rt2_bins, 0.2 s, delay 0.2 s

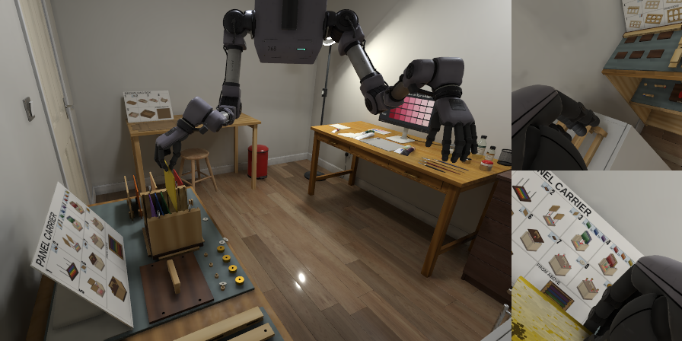R 503 -384 295, 3 -10 -99, 60 -79 9, 0, tips 15 41 124, 21 55 125, 5 55 125, -12 42 56, -28 39 51. L 592 425 435, 0 0 -100, -100 0 0, 96, tips 15 12 123, 26 -105 124, 5 -106 125, -16 -106 122, -40 -102 103. Base. Camera 1364 -2 669, -92 -8 -39, -10 99 2

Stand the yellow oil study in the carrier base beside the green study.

0 127 128 125 129 126 128 255 128 128 128 128 128 128 128 128 128 128 128 128 128 128 128 128 128 128 128 128 128 0 128 128 128 128 128 128 128 128 128 128 128 128 128 128 128 128 128 128
